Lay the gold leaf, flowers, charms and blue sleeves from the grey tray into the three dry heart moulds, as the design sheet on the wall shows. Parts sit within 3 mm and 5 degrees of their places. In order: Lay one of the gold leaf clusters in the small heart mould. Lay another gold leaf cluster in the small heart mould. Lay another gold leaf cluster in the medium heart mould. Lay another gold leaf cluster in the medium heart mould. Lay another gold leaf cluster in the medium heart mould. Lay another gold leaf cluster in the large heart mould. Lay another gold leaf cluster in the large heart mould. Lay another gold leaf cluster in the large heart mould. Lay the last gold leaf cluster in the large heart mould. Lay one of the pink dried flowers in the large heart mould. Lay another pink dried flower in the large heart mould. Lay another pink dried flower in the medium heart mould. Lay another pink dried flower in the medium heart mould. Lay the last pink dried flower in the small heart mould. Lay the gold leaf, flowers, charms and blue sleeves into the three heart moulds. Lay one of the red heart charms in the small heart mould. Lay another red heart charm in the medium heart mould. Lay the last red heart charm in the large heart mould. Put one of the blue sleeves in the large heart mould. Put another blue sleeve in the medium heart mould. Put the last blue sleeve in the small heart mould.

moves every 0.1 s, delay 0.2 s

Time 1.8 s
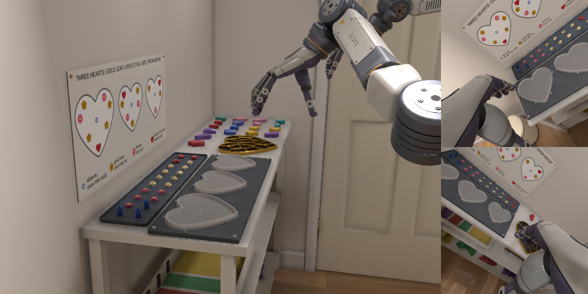C515 R595536589500600500402500522096t515488623i521606624m504606625r487607622l472604602e701478595 L534543488500600500598500478096t515512623i521394624m504394625r487393622l472396602e575532409

hold
B503500497
B511500489
B523500477
B534501465
B544502456
B552503448
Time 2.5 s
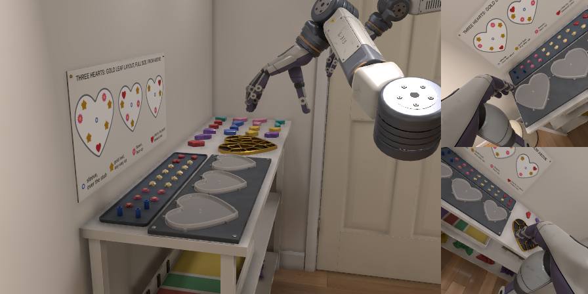C515 R596536594499600500404499526096t515488623i521606624m504606625r487607622l472604602e701478596 L530542496500600500596501474096t515512623i521394624m504394625r487393622l472396602e569532414

B559505441
B562509436
B563512433
B560514434
B558517435
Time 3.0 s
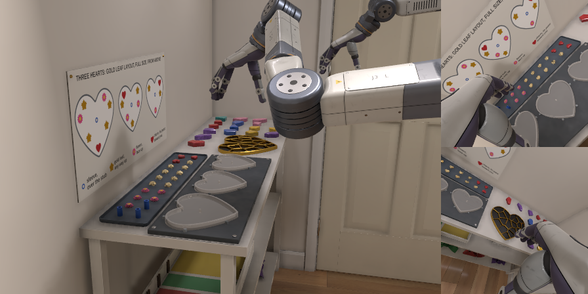C515 R595536617500600500411500546096t515488623i521606624m504606625r487607622l472604602e699478596 L510543535500600500589500454096t515512623i521394624m504394625r487393622l472396602e533532445

B552518439
B545519445
B537518453
B530515461
B521511472
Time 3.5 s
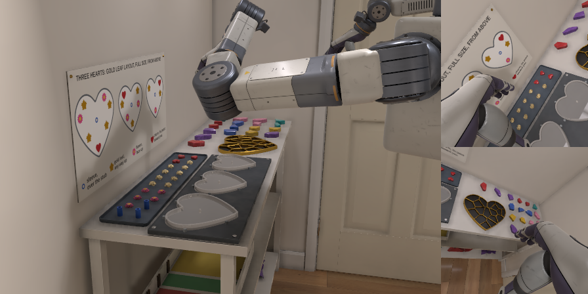C515 R600537632500600500424500565096t515488623i521606624m504606625r487607622l472604602e696478589 L498543572500600500576500435096t515512623i521394624m504394625r487393622l472396602e500532481

B512507484
hold
hold
hold
hold
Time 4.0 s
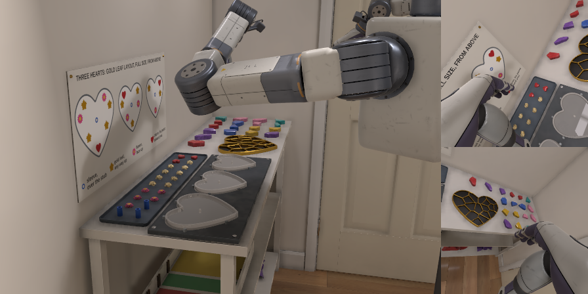C515 R602537636500600500429500571096t515488623i521606624m504606625r487607622l472604602e695478585 L497543583500600500571500429096t515512623i521394624m504394625r487393622l472396602e490532495

hold
hold
hold
hold
hold
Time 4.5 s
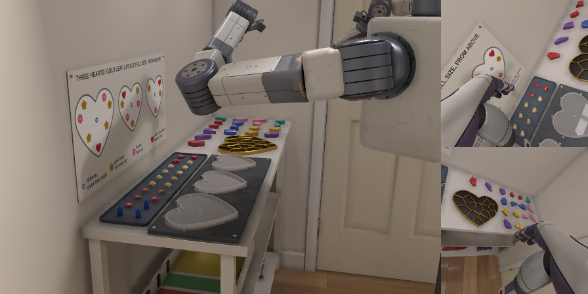C515 R602536636500600500429500570096t515488623i521606624m504606625r487607622l472604602e695478585 L497543583500600500571500430096t515512623i521394624m504394625r487393622l472396602e490532495

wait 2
Lm500503500
Li498500500m500520498r500513502l500503502
Li496500500m500547483r501546492l502524507
Li495500500m502556459r502561468l506556494
Lm502540454r502550450l507561465
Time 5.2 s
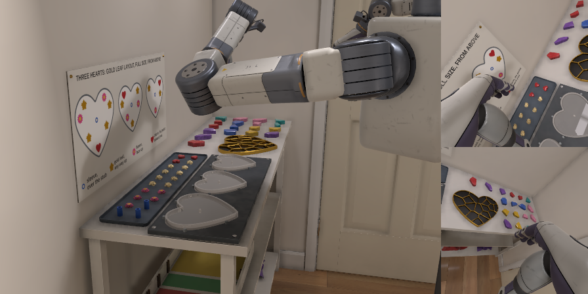C515 R603536635500600500429500571096t515488623i521606624m504606625r487607622l472604602e695478585 L497543583500600500571500430096t515512623i521394624m504400625r487396622l472396603e490532495

Li498500500m502516467r501521456l504539454
Lr501505475l502510464
Lm500500496l500499488
Lt500498501i500502501r501500496l501499495
L499503501500501500500t500488501i500511501
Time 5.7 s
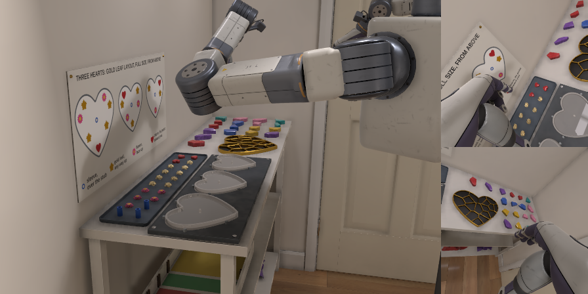C515 R603536635500600500429500571096t515488623i521606624m504606625r487607622l472604602e695478585 L497543583500600500571500430072t515512623i516395624m506456576r489460570l478462565e490532495

L497506503500503500500
L494513505500506500500t500487501i499513498
L492519507500508500500i499513489
L488527510500509500500t500497498i501515483
L485534514500509500500t500494493i501511485
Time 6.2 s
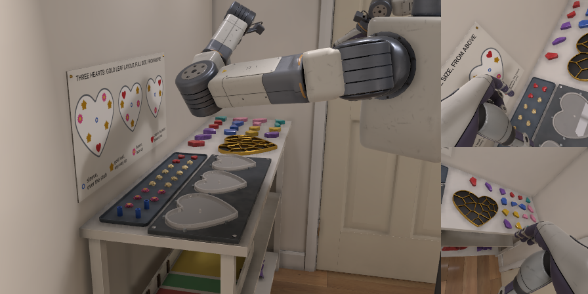C515 R603536635500600500429500571096t515488623i521606624m504606625r487607622l472604602e695478585 L496546584500600500568500426053t515499626i515407625m506456575r490460566l479461560e490533494

L483542517500510500500t500490485i501509492
L481545519501510500500t500489483i500503498
L480547520501509500500t501490488i501505500
L480548520501509500500t501490494
L480548519501509500500t500498501i501505499m500500499r500500499l500500499
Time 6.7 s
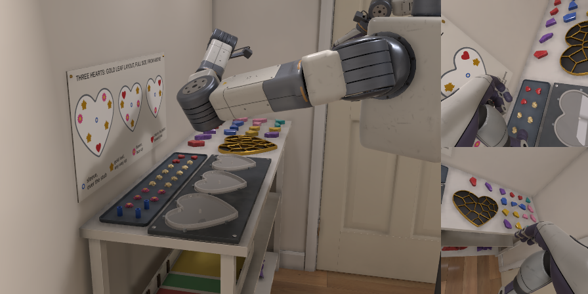C515 R603536635500600500429500571096t515488623i521606624m504606625r487607622l472604602e695478585 L487564591500600499554499416030t516487612i516426607m506456575r490460566l479461560e491542492

L480546519501509500500t500502500i500501500r499500500e510509511
L481543518501509501500t500498499e511505514
L484536516501509501500t500498498i500501500
L488528512501508501500t500492497i501508497m500500498r500500498l500499498
L491520509501506500500t500499500i499500500m500500501r501500500l500499500
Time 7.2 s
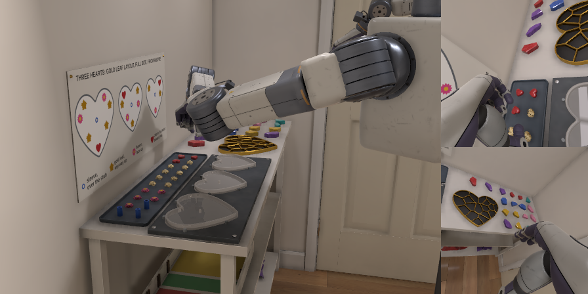C515 R602536635500600500429500571096t515488623i521606624m504606625r487607622l472604602e695478585 L477589601500600500539499408023t516481607i517430607m506456574r490460566l479461559e496547497

L495511505500504500500t500499501i499497501m500500501l500500501
Li499495502r500500501
hold
hold
L501509501
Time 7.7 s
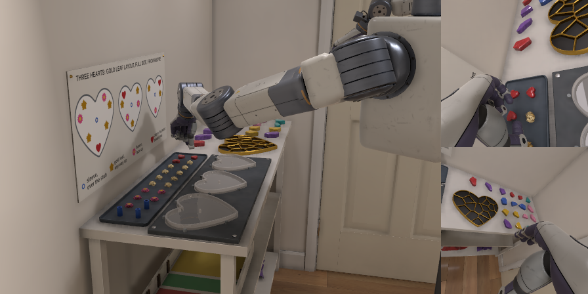C515 R603536636500600500429500571096t515488623i521606624m504606625r487607622l472604602e695478585 L473598605500600499530499405019t516477607i517430608m506456574r490460566l478461560e501548503

L501518501
L501523501
L500522501
L500520500
L501517500
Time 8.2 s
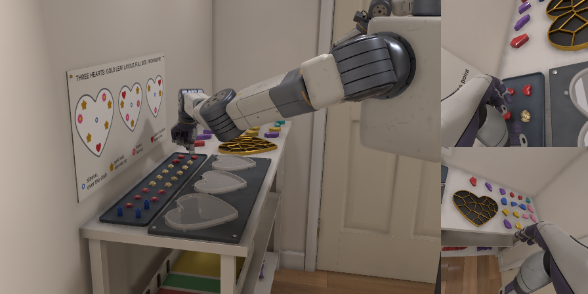C515 R603536636500600500429500571096t515488623i521606624m504606625r487607622l472604602e695478585 L473604606500600500530500405019t516477607i517429608m506456574r490460566l478461560e503550504

L500513500
L500509500
L500506500
L500504500
L500502500
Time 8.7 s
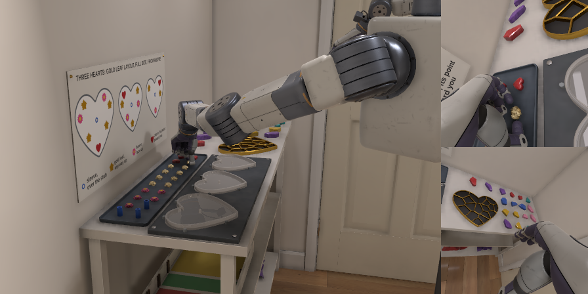C515 R603536636500600500429500571096t515488623i521606624m504606625r487607622l472604602e695478585 L473612606500600500530500405019t516477607i517429608m506456574r490460566l478461560e506552506

hold
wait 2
L500501500500500500500t501495500i500505501
hold
Li501505500
Li501506500
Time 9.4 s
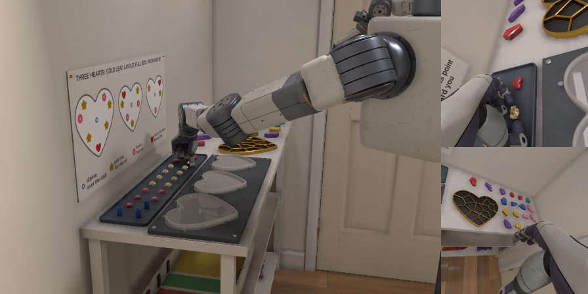C515 R603536635500600500429500571096t515488623i521606624m504606625r487607622l472604602e695478585 L473613606500600500530500405016t517475607i517431608m506456574r490460566l478461560e506553506

Li501506500
Lt500499500
Lt500497500i500505500
Lt500496500i500505500
Li500505500
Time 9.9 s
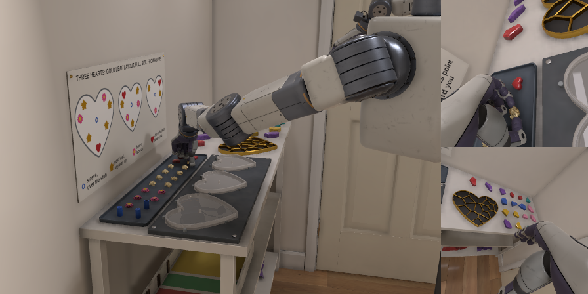C515 R603536635500600500429500571096t515488623i521606624m504606625r487607622l472604602e695478585 L473613606500600500530500405009t517471607i518438608m506456574r490460566l478461560e506553506

Lt500500499i500501499m500500499l501500499
Lm500500498r500500498l501500498
L500498499m500500497
L500493500t501498499i501502500r500499498l500500498
L501486500500498500500r500499498
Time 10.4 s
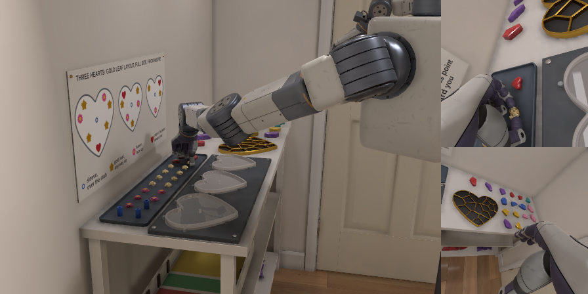C515 R603536635500600500429500571096t515488623i521606624m504606625r487607622l472604602e695478585 L473613606500600500530500405008t517470607i518439608m506456573r490460565l479461559e506553506

L504480501501495500500m500500499
L513478501500490500500l500499499
L525479502500485500500i500503499
L538486503500483500500
L546494504500483500500e507507503
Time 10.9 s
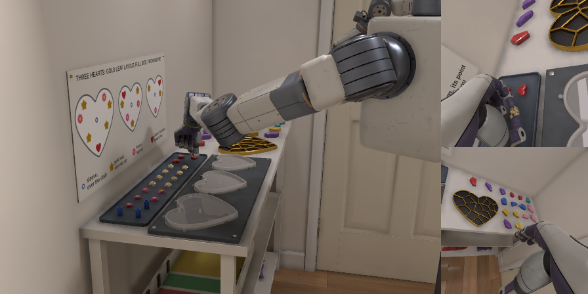C515 R602536635500600500429500570096t515488623i521606624m504606625r487607622l472604602e695478585 L476606606500600500537500407007t518469606i519439608m506456571r490459563l479461557e503552503

L550499505499483500500e513507509
L548501504499482500500e517506513
L544504504500482500500
L535506503500483500500
L526507502500486500500e516501513
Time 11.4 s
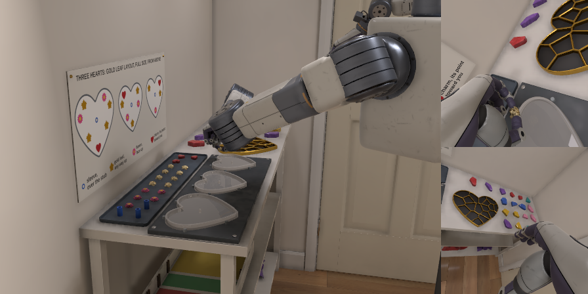C515 R603536636500600500429500571096t515488623i521606624m504606625r487607622l472604602e695478585 L501602608500600500567501426006t518469607i518439608m506456570r490459563l478460557e508556505

L517506501500490500500e508495511
L507504501e503495506
L502502500499499499500
hold
hold
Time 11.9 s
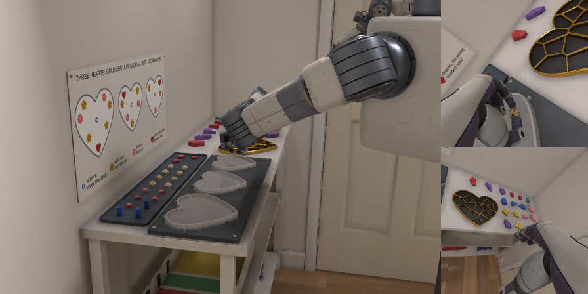C515 R603536636500600500429500571096t515488623i521606624m504606625r487607622l472604602e695478585 L511605609499600501579501439006t518469607i518439608m506456570r490459563l478460557e514556511

L501505501
L501510501e500499501
L501511500e499497501
L499508500e498496501
L500505500e498496501
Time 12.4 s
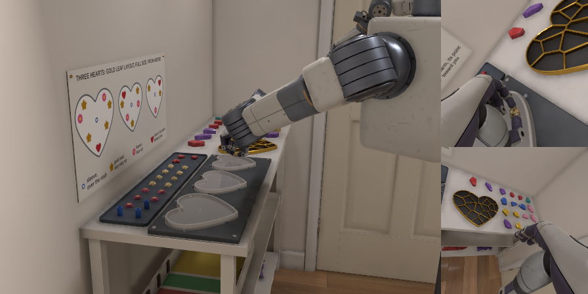C515 R603536635500600500429500571096t515488623i521606624m504606625r487607622l472604602e695478585 L511608609500600500579500439006t518469607i518439608m506456570r490459563l478460557e515556511

L499503500t499500500i500502499e498496501
Lt499500500i500501500e499497501
L500501500t500501500i500499500
Lt501502500i500497500
hold
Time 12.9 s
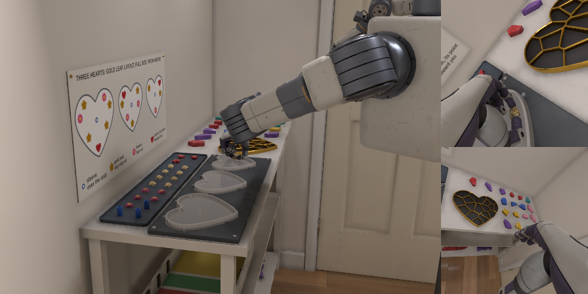C515 R603536636500600500429500571096t515488623i521606624m504606625r487607622l472604602e695478585 L511610609500600500579500439007t517470607i518439608m506456570r490459563l478460557e514554512

hold
Lt500499500i500499500m500500502r500500501l500500501
L500496500m500500503r500500502l500500502
L499492500t499503499i499496499e495492502
L496485499500502500500m500500502r500500502e490489499
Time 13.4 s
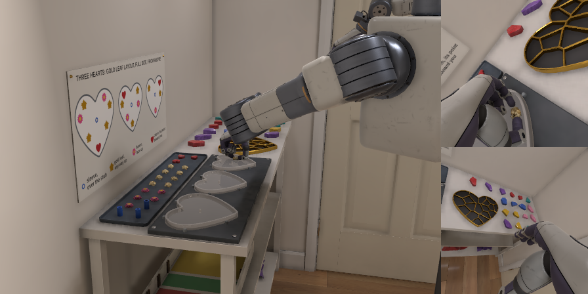C515 R603536635500600500429500571096t515488623i521606624m504606625r487607622l472604602e695478585 L511610609500600500579500439010t518471607i518436608m506456571r490459563l478460557e514554512

L490482496500505500500t499503500e485490494
L478485491500511500500r500501501l501501501
L465490486500515500500
L455495482500517500500
L452499481500517500500
